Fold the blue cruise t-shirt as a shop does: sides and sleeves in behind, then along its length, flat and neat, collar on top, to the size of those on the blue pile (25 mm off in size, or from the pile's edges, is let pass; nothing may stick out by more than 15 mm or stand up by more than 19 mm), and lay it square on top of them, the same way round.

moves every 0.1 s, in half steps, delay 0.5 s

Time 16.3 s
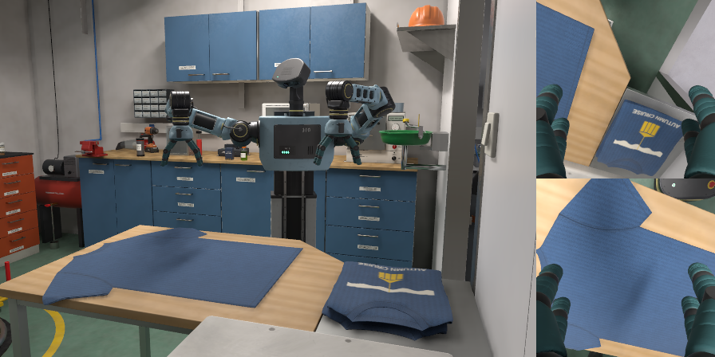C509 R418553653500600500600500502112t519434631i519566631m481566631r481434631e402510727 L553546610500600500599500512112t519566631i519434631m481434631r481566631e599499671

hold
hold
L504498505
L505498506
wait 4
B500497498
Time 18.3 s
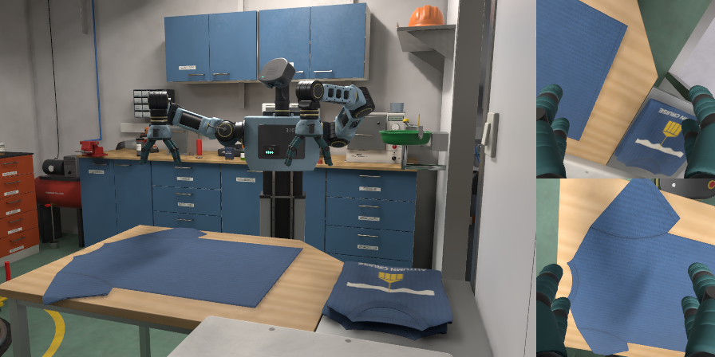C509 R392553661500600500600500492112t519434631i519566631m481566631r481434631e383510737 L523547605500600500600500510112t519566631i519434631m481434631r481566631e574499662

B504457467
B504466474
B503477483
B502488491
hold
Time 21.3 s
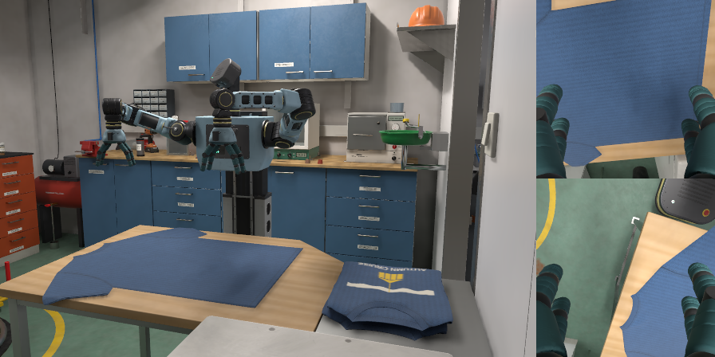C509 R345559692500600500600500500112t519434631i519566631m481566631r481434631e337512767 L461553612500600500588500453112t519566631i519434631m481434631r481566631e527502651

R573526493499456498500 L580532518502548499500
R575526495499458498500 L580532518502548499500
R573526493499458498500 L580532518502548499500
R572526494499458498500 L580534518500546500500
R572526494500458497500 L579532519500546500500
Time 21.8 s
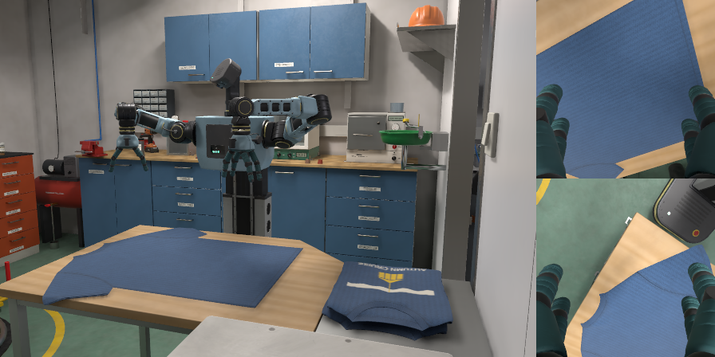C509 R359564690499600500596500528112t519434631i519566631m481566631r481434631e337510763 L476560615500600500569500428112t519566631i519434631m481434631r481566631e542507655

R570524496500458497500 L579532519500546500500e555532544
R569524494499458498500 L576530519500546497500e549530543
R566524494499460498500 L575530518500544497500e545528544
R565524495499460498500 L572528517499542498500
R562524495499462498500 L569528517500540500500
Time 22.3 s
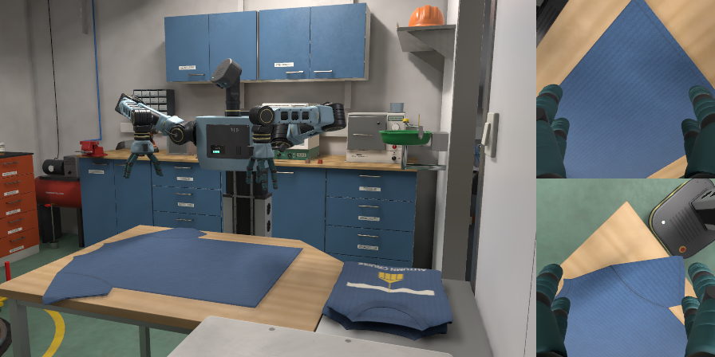C509 R373569688499600500583501555112t519434631i519566631m481566631r481434631e339501755 L492566618499600500541500409112t519566631i519434631m481434631r481566631e556514661

R560522496498464497500 L566528517500538500500
R558520495498466497500 L561526516502538499500
R553520496500468497500e520492444 L558524515500536497500
R549518497500470497500e515502445 L554522514500534497500
R545518495499472498500e506514447 L551520513500530500500
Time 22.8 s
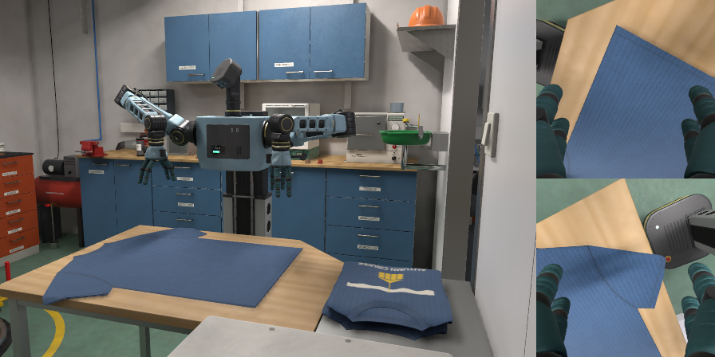C509 R387575687499600501564500577112t519434631i519566631m481566631r481434631e344493743 L508573621500600500510500401112t519566631i519434631m481434631r481566631e567521670

R540514496499476498500e504518453 L545518513500526500500
R536512497499480498500e503518459 L539516510500522500500
R523508500499486498500 L526510507499516498500
hold
hold
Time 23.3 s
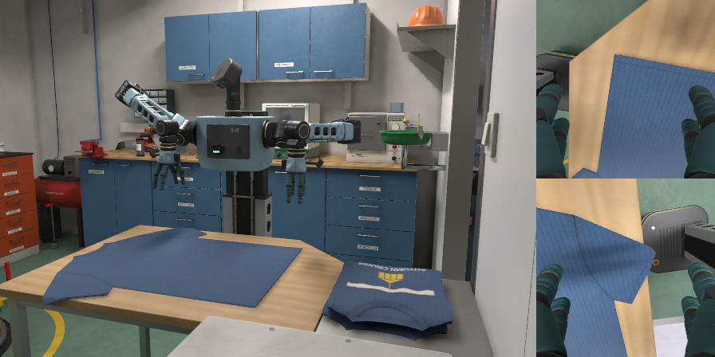C509 R399579685499600501544500590112t519434631i519566631m481566631r481434631e348490731 L521578623500600500484500401112t519566631i519434631m481434631r481566631e573528679

hold
L498498504
hold
hold
hold
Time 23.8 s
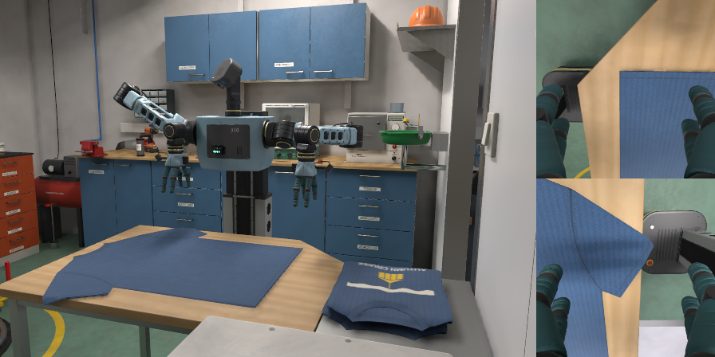C509 R406581684499600500531500595112t519434631i519566631m481566631r481434631e349492724 L528582625500600500469500405112t519566631i519434631m481434631r481566631e576531685

L497498502
R498498504 L495498504
hold
L497498502
R500500503
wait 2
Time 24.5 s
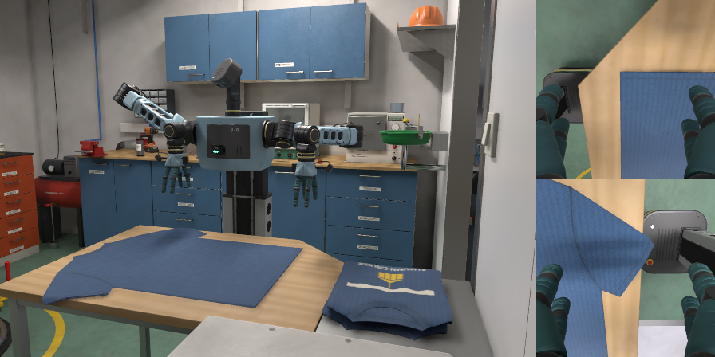C509 R406581684500600500531500595112t519434631i519566631m481566631r481434631e349493724 L528582625500600500469500405112t519566631i519434631m481434631r481566631e576532685

R500506503t500512500i500488500m500488500r500512500 L497504502t500488500i500512500m500512500r500488500
R501514504e494514489 L495512504
R499522506t500511500i500489500m500489500r500511500e492522486 L492520503t500489500i500511500m500511500r500489500
R499524506t500510499i500490499m500490499r500510499e490526485 L492524503t500489499i500510499m500510499r500489499
R499528506t500511500i500490500m500490500r500510500e495520484 L491528502t500489500i500511500m500511500r500489500
R501530504t500511500i500489500m500489500r500511500e500516480 L491530505t500489500i500511500m500511500r500489500
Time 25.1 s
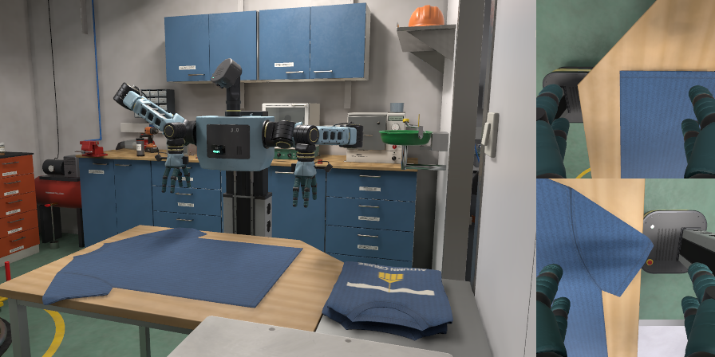C509 R405581685500600500531500595112t519435631i519565631m481565631r481435631e349493724 L528582625500600500469500405112t519566631i519434631m481434631r481566631e576531684

R501534504500500500500t500512500i500489500m500489500r500511500 L490532503t500488500i500512500m500512500r500488500
R502536506t500511500i500489500m500489500r500511500 L490534503t500488500i500511500m500511500r500489500
R501538507t500512500i500489500m500489500r500511500 L490538503t500488500i500511500m500511500r500489500
R502540506t500511500i500488500m500488500r500512500 L490540503t500489500i500512500m500512500r500488500
R499540506t500505500i500489500m500489500r500511500 L490540503t500495500i500511500m500511500r500489500
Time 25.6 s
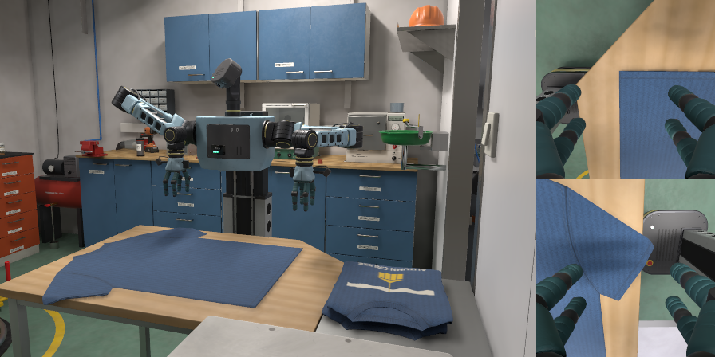C509 R406586685500600500531500595077t519455631i519547631m481547631r481453631e348496722 L526586625500600500469500405076t519545631i519453631m481453631r481547631e576531684

R501542504t500504500i500495500m500495500r500505500 L488540504t500496500i500505500m500505500r500495500
R499542506i500498499m500498499r500502499 L488540504i500502499m500502499
R502542506t500508498i500490497m500490497r500510497e499530476 L488542504t500492499i500509498m500509498r500491498
R502542506t500501500i500498500m500498500r500502500e491542479 L487542503t500499500i500501500m500501500r500498500
R502542506e491544479 L487542503t500501500i500501500m500501500
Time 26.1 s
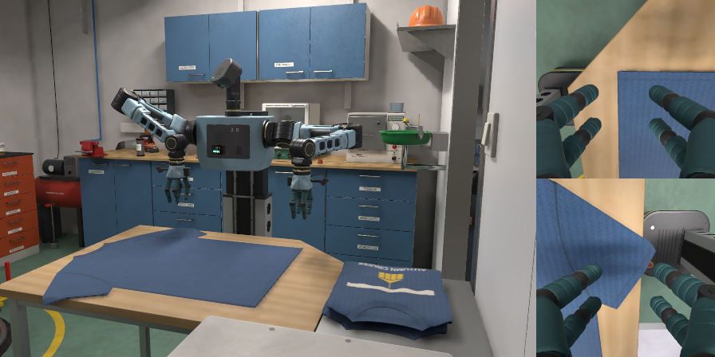C509 R406594686500600500531500595043t519472631i519531632m481531632r481469632e349498717 L524594625500600500469500405042t519528631i519469631m481469631r481531631e575531682

R499542506i500502501m500502501r500498501 L488540501
R499540506 L490538503r500501500
R502540506 L490538503e492506483
R502538506 L491538505e492508483
R502536506 L490536503
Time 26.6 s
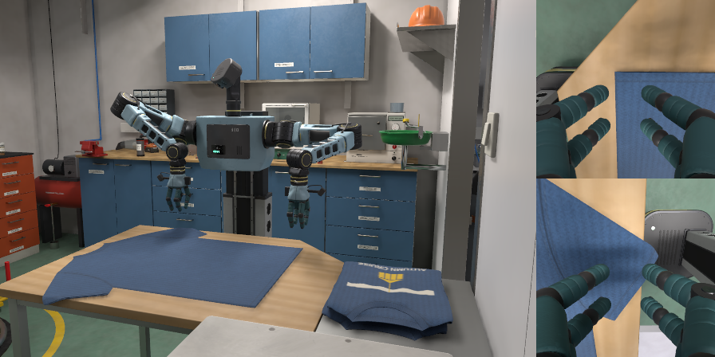C509 R407603686500600500531500595030t519477631i519523630m481523630r481477630e350503712 L522603625500600500469500405030t519523631i519476631m481476631r481523631e574531680

R501534504 L490532503
R499532506 L490530503
R499528506 L491528505
R498520504 L492526503
L494520502
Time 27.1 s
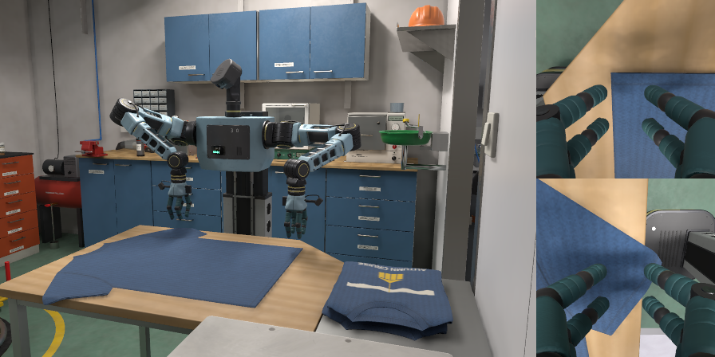C509 R407611687500600500531500595033t519475631i519525631m481525631r481475631e350509708 L520611625500600500469500405033t519525631i519475631m481475631r481525631e572532677

L496514501
L497506502
R500500503
hold
hold
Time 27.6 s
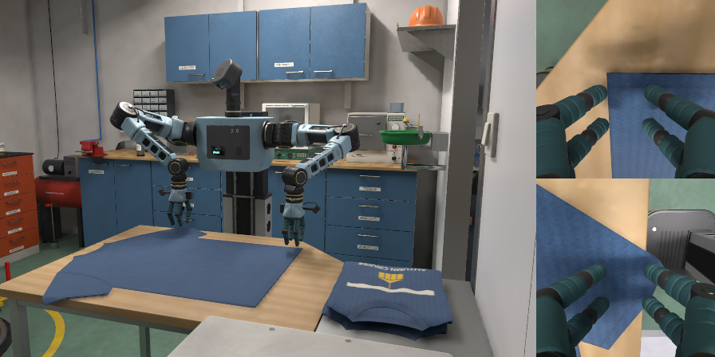C509 R407617688500600500531500595033t519475631i519525631m481525631r481475631e351513705 L518618626500600500469500405033t519525631i519475631m481475631r481525631e570532674

R500474503
R498448501
R498426501
R500424503
R500446503
R500470503
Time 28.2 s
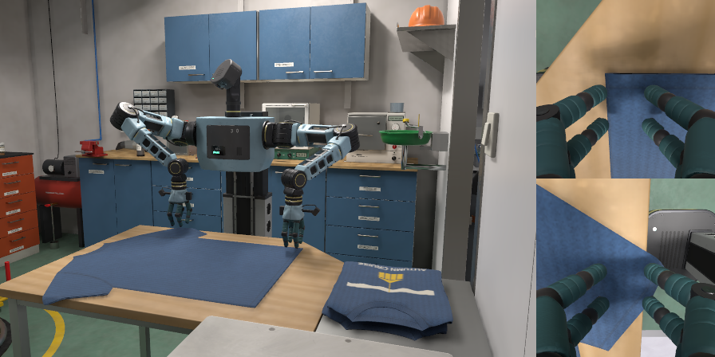C509 R407617688500600500531500595033t519475631i519525631m481525631r481475631e351513705 L518619626500600500469500405033t519525631i519475631m481475631r481525631e570532673

hold
hold
hold
hold
R497498502
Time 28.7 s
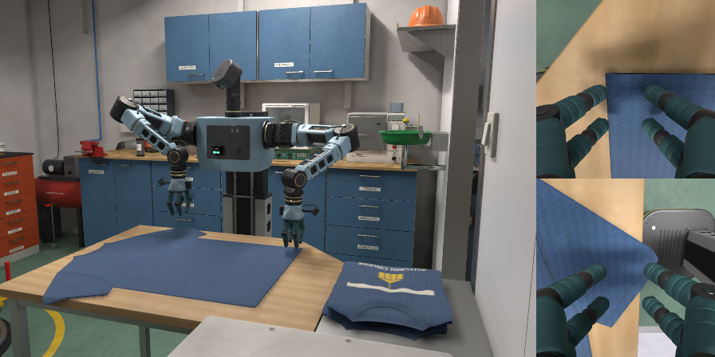C509 R407605687500600500531500595033t519475631i519525631m481525631r481475631e349506711 L518619626500600500469500405033t519525631i519475631m481475631r481525631e570532673

R489498499498502501500
R471496495498508504500
R449492490496514508500e485486527
R425488488494520512500e482478542 Le499502498
R406482487492526516500e479474554
R389478491491532517500e476474573
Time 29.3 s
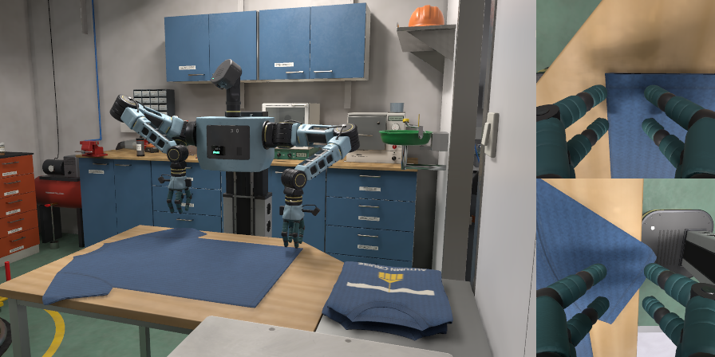C509 R407604688500600500531500595033t519475631i519525631m481525631r481475631e349505712 L518619626500600500469500405033t519525631i519475631m481475631r481525631e570532673

R375472496491540517500e474476589
R368468504490544516500e474480602
R370468516489548511500e475492614
R380472526489550506500e474510619
R398482535492550499500
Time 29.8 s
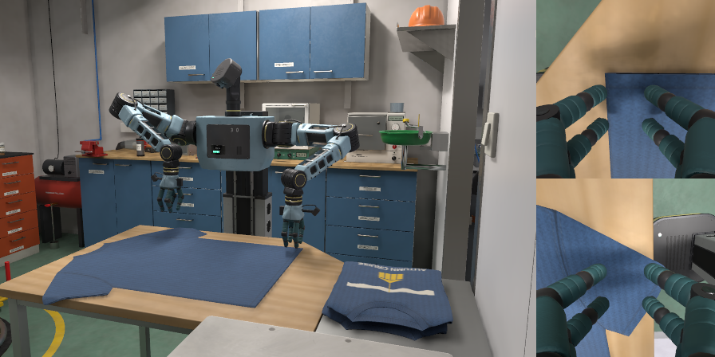C509 R396602685494600498540504592033t519475631i519525631m481525631r481475631e346502718 L518619626500600500469500405033t519525631i519475631m481475631r481525631e570532673

R423492538492548493500
R453504537493544485500e479566603
R485516530493536478500e479590590
R519526521495526471500e479610570
R552532508495514468500e480622546
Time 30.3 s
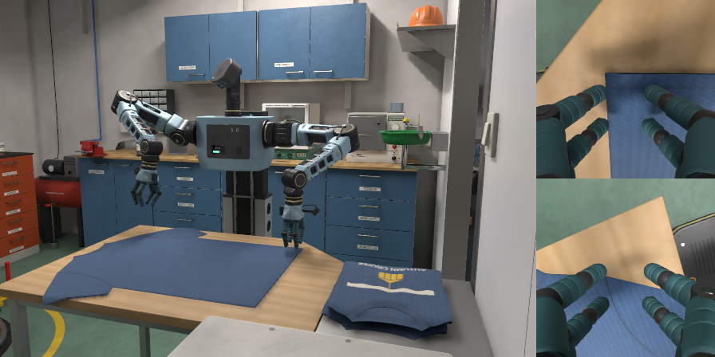C509 R370597686485599494565515575033t519475631i519525631m481525631r481475631e340500741 L518619626500600500469500405033t519525631i519475631m481475631r481525631e570532673

R581532493496502465500e483628514
R604528480497490467500e486630486
R621520473497478470500e491618453
R630512471497466474500e494598431
R630504474498458481500e500578409
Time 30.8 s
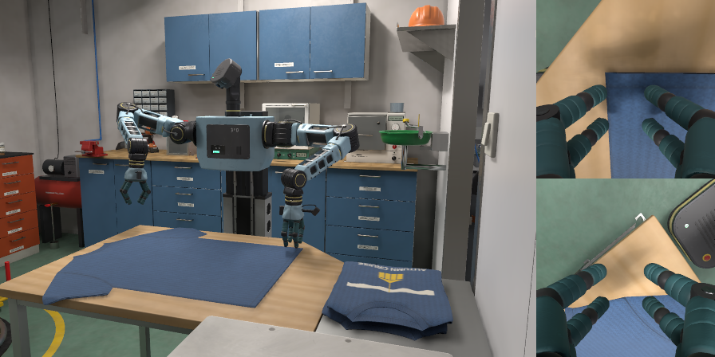C509 R362597692495599491585509552033t519475631i519525631m481525631r481475631e336514762 L518619626500600500469500405033t519525631i519475631m481475631r481525631e570532673

R622500480498452491500e501554398
R608498489500450500500e505532389
R592498497501450507500e508512390
R571498503500452513500e514492392
R552500508499456518500e514482405
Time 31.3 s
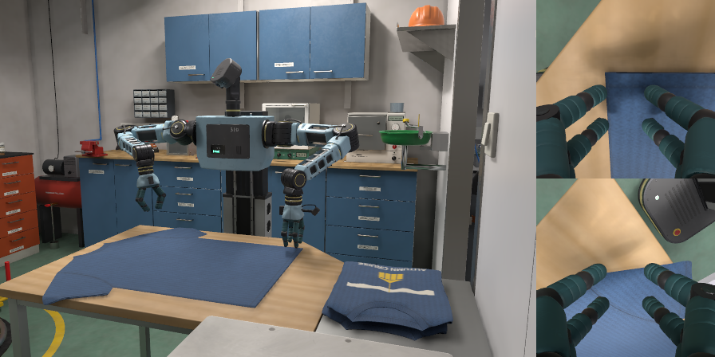C509 R382603689518598490581491558033t519475631i519525631m481525631r481475631e333538759 L518619626500600500469500405033t519525631i519475631m481475631r481525631e570532673

R533500510499460521500e517472415
R519502511499464524500e518466425
R506502508500470523500e518460435
R499502506499476521500e516466449
R495502504501482517500
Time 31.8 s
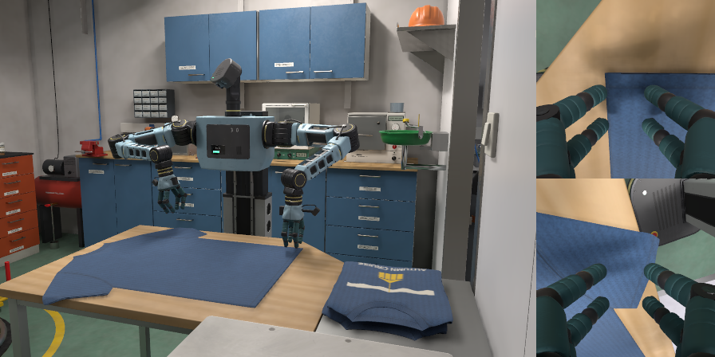C509 R404603686521598497557490582033t519475631i519525631m481525631r481475631e334546737 L518619626500600500469500405033t519525631i519475631m481475631r481525631e570532673

R495502504500488513500e512482473
hold
hold
hold
hold
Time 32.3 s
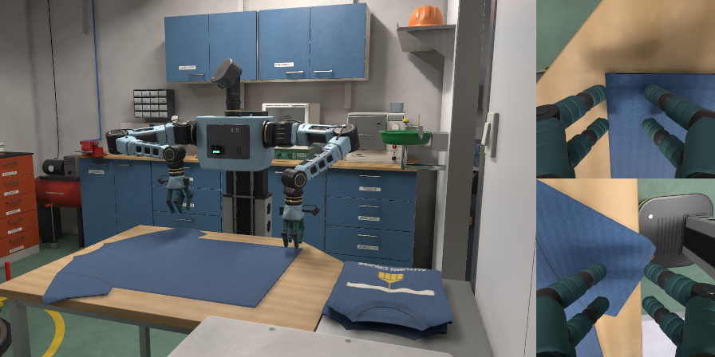C509 R408604687506600500536498593033t519475631i519525631m481525631r481475631e337539722 L518619626500600500469500405033t519525631i519475631m481475631r481525631e570532673

R500510503 L498500501
R500522503 L498502501
R500534503 L500504503
R498542501 L501506502
R500548503 L501508502
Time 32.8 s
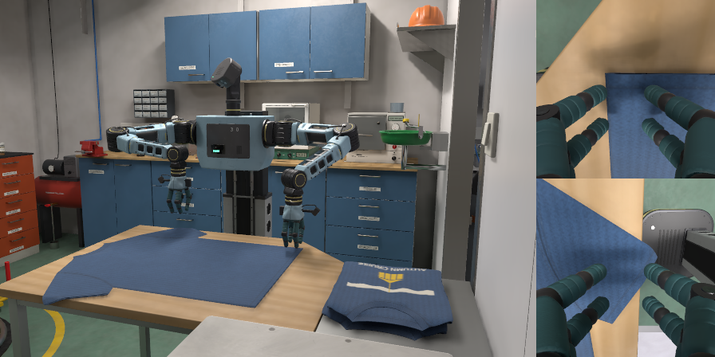C509 R407604687500600500531500595033t519475631i519525631m481525631r481475631e339537719 L518619626500600500469500405033t519525631i519475631m481475631r481525631e570532673

R500552503 L500508500
R500552503 L498508501
R500550503 L500508503
R500544503 L500506503
R500536503 L500506503
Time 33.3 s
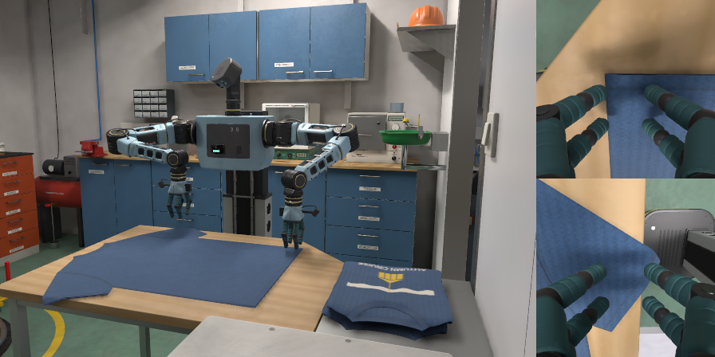C509 R407610687500600500531500595033t519475631i519525631m481525631r481475631e339539719 L518620626500600500469500405033t519525631i519475631m481475631r481525631e569532672

R500524503
hold
hold
hold
hold
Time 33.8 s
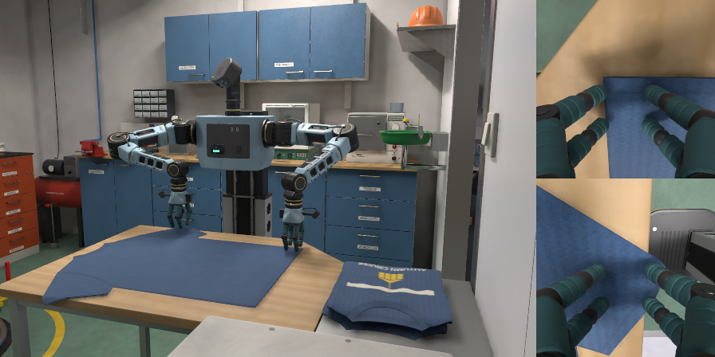C509 R407620687500600501531500595033t519475631i519525631m481525631r481475631e340544718 L518622626500600500469500405033t519525631i519475631m481475631r481525631e569532672

R500502503 L500500503
R498504501 L500502503
R498506501 L500506503
R498506501e501496494 L498506501
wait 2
L500504503t500501500
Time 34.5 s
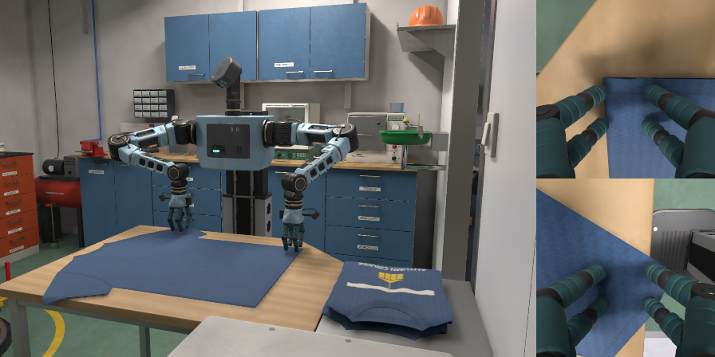C509 R407622687500600500531500595033t519475631i519525631m481525631r481475631e340545718 L518622626500600500469500405033t519525631i519475631m481475631r481525631e569532672

Rr500499500
Rm500501500 L500504503
hold
Rt500505500i500495500m500495500r500504500 L498504501t500496500i500504500m500504500r500496500
R499504498m500495500 L499502498
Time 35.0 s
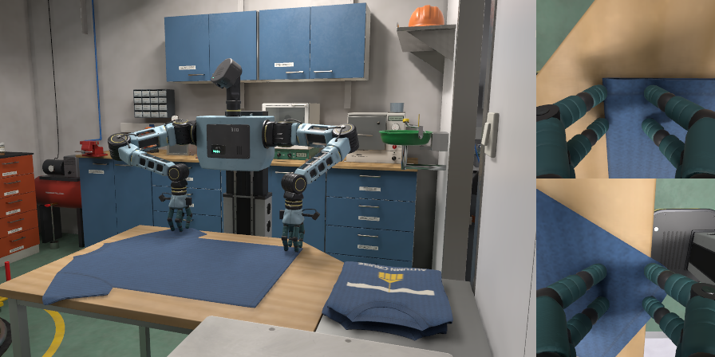C509 R407623687500600500531500595033t519475631i519525631m481525631r481475631e341545717 L518623626500600499469499405033t519524631i519475631m481475631r481524631e569533672

R498502497t500505500i500495500r500504500 L498502497i500504500m500504500
R496502495t500505500i500495500m500495500r500504500 L498502497t500496500i500504500m500504500r500496500
R496504495500500500500t500505500i500495500m500495500r500504500 L498502497i500504500m500504500r500496500
R496504495t500505500i500495500m500494500r500504500 L498502497t500496500i500504500m500504500
R496504495t500505500i500495500m500495500r500504500 L498502497i500504500m500504500r500496500
R496504495t500505500i500495500m500495500r500504500 L498502497t500497501i500504501m500504501
R496504495t500505500i500495500m500495500r500504500 L498502497t500497501i500504501m500504501r500497501
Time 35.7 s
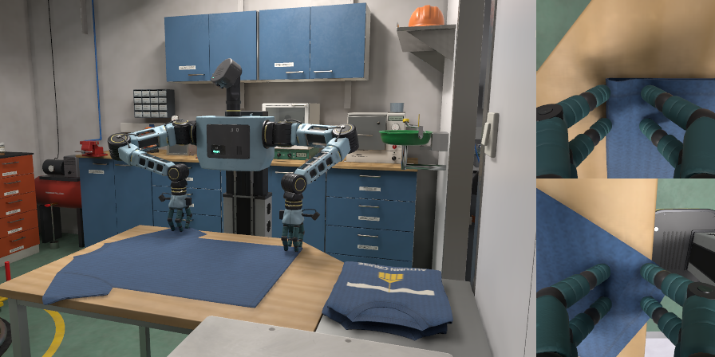C509 R407623687500600500531500595026t519479631i519521631m481523631r481478631e341545717 L518623625500600499469499405026t519521631i519479631m481479631r481522631e568533671

R498504494t500505500i500495500m500495500r500504500 L499502496t500496501i500505500m500505500r500502501
Rt500505500i500495500m500495500r500504500 L499504496t500495500i500506500m500506500
R498504497t500506500i500495500m500495500r500504500 L498504497t500495500i500506500m500506500
R499504498t500506500i500495500m500495500r500499500 L499504498t500494500i500506500m500506500
Rt500504500i500494500m500495500 Lt500495500i500506499m500506499
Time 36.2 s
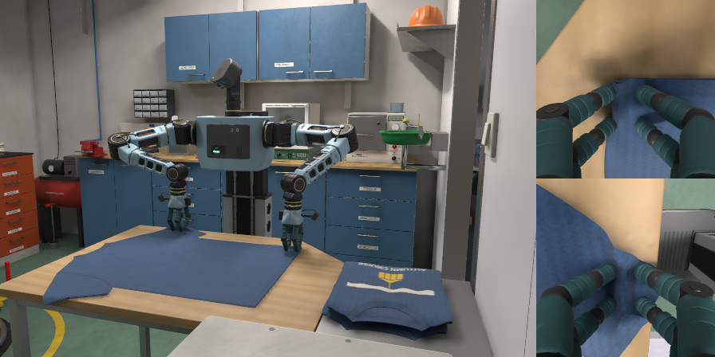C509 R406623686500600500531500595013t519485631i519514631m481516631r481484631e341544717 L517623624500600499469499405016t519516631i519484631m481484631r481517630e568533670

Rt500500499i500493499m500495500 Lt500494500i500507499m500507499
Ri500498499m500495500 Lt500500499m500506499
Rm500494500 Lt500500499i500503499m500505500
Rm500494500 Lt500492497i500511495m500507497r500492498
Rt500507497i500488495m500491495r500509497 Lt500480491i500527484m500522486r500474488
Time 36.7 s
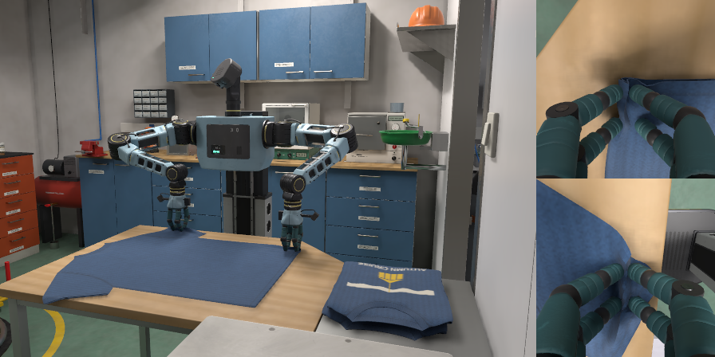C509 R406623684500600500531500595001t519492632i519509632m481510631r481488631e341544717 L517623623500600499469499405004t519510631i519490632m481490632r481518631e567533669

Rt500518491i500472484m500476484r500526487 Lt500471483i500539470m500533472r500461476
Rt500527483i500461469m500465469r500538474 Lt500469479i500543463m500536467r500460471
Rt500529480i500459464m500462465r500540469
Ri500459465r500540470 Li500542464r500461472
hold
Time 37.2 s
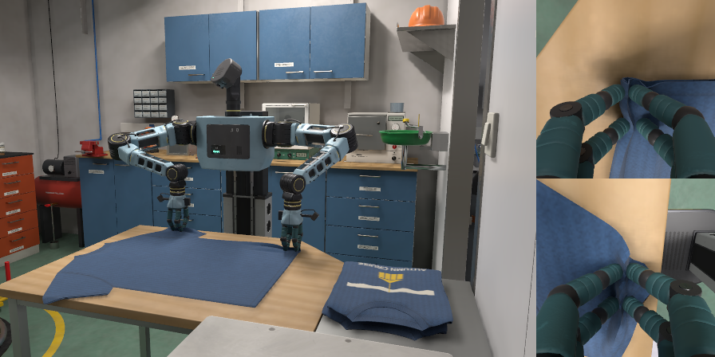C509 R406623685500600500531500595001t519490631i519508632m481503632r481486631e341544717 L517623623500600499469499405002t519510631i519492632m481498631r481518631e567533669

Rt500529481
hold
R500496500 L501500502
R500488500 L498494501
R500478497 L499488498
R500470497 L499482498
R498462494 L498478497
R495456491 L496474495
R493450485 L495472491
R492446481 L493470485
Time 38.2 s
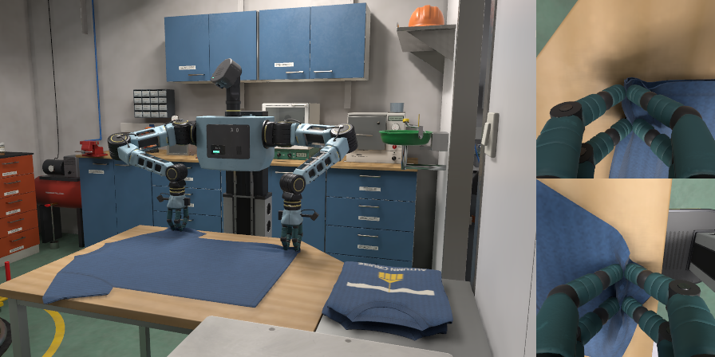C509 R406622684500600500531500595000t518491631i519506631m481503631r481487630e341544717 L517622623500600500469500405000t519508631i519493632m481499630r481514630e567533669

R492444473 L492468481
R489440470t501526483 L493468478
R488440466i500458464 L491470476
R488440461 L492472473
R486446460 L489476470
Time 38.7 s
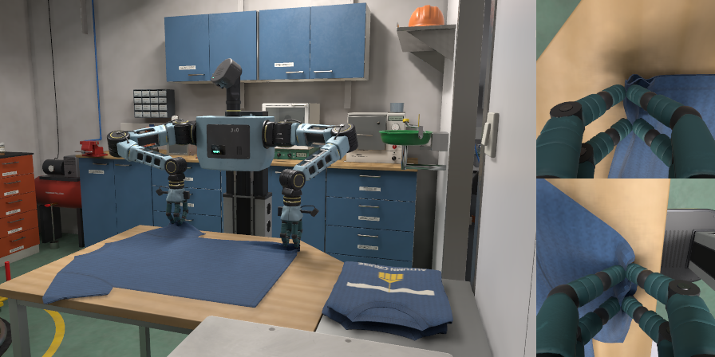C509 R406614683500600500531500595000t518493629i519506631m481503631r481488630e340541717 L516618621500600500469500405000t519508631i519493632m481499630r481514630e567532670

R487448457 L489478470
R487454457i500458463e506476488 L491482472
R486460460t500524485e506478488 L489484473
R487466464e507482487 L490488475
R488472466e505486491 L491490476
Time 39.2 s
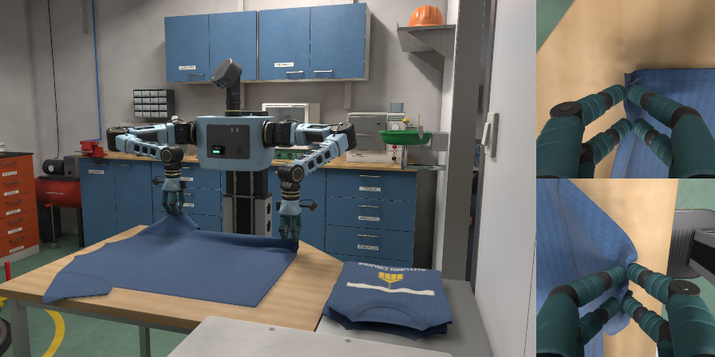C509 R404603676500600500531500595000t518494628i519507632m481503631r481488630e340536717 L515612617500600500469500405000t519508631i519493632m481499630r481514630e566531668

R491480476
L497496492
hold
hold
hold
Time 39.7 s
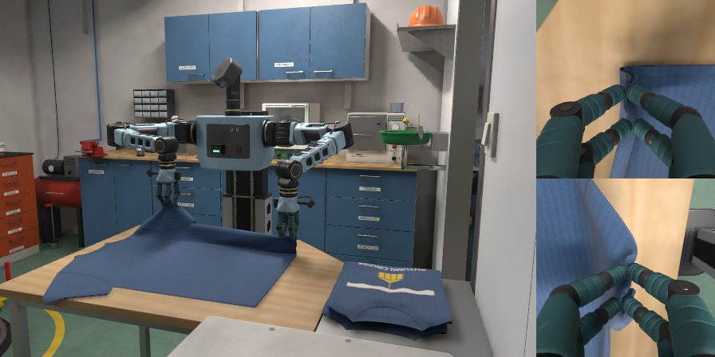C509 R401593667500600500531500595000t519496628i519507632m481503631r481488630e341531714 L513609610500600500469500405000t519508631i519493632m481499630r481514630e562529664

hold
Rr500538472
hold
hold
hold
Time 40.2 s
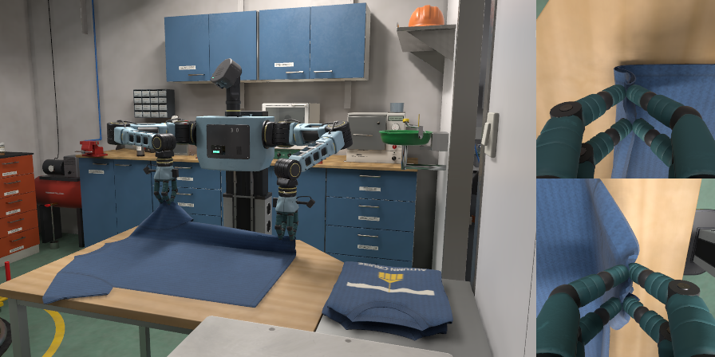C509 R400591664500600500531500595000t519496628i519507632m481504631r481489629e341530713 L512608608500600500469500405000t519508631i519493632m481499630r481514630e561529663

hold
hold
Rm500462466r500538471
hold
hold
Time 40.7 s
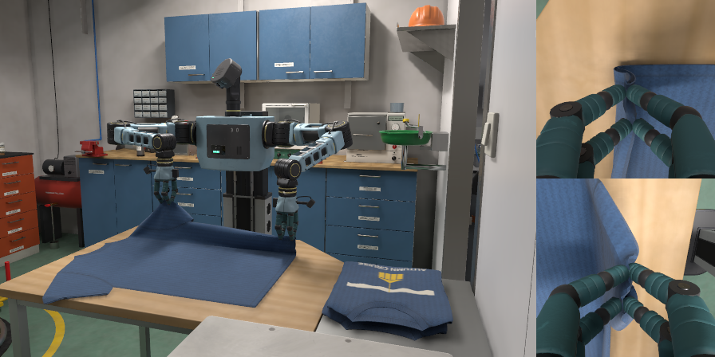C509 R400591664500600500531500595000t519496628i519508632m481504631r481489630e341530713 L512608608500600500469500405000t519508631i519493632m481499630r481514630e561529662

hold
L500498503
hold
hold
R500500503
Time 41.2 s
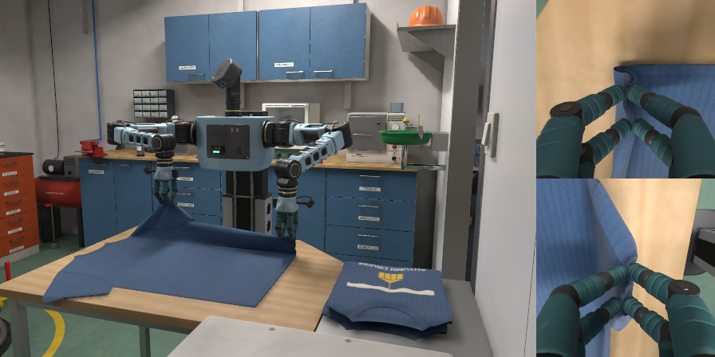C509 R400591664500600500531500595000t519496628i519508632m481504631r481489630e341530713 L512608608500600500469500405000t519508631i519493632m481499630r481514630e561529662

hold
hold
hold
Rm500460465r500536473
hold
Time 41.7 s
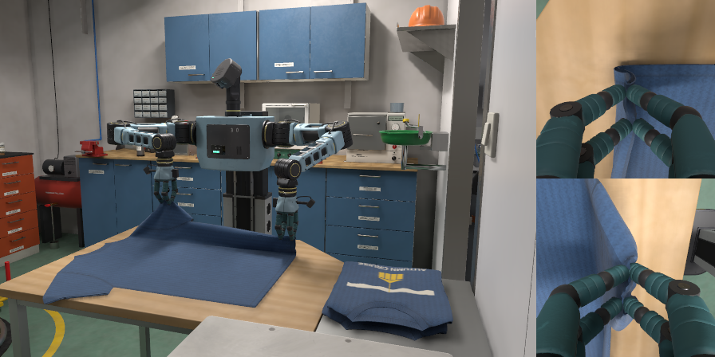C509 R400591664500600500531500595000t519496628i519508632m481504631r481490629e341530713 L512608608500600500469500405000t519508631i519493632m481499630r481514630e561529663

hold
hold
hold
hold
hold
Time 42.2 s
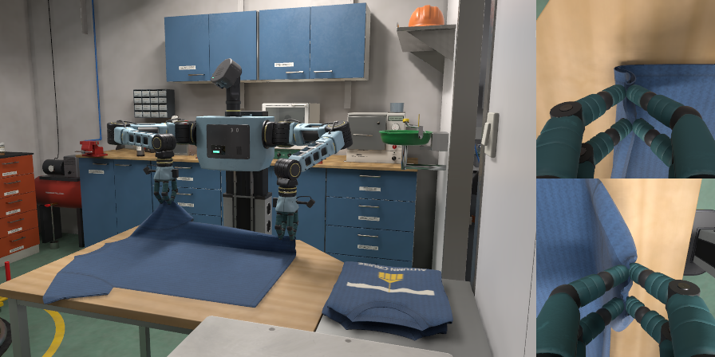C509 R400591664500600500530500595000t518496628i519508632m481505631r481491629e341530713 L512608608500600500469500405000t519508631i519493632m481499630r481514630e561529663

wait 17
L501498504
L502498506 B502500500
L502498509 B503500500
L501500512 B505500500
L502500516 B506500500
L506498521 B508500500
L506498523 B509500500
L508498527 B511500500
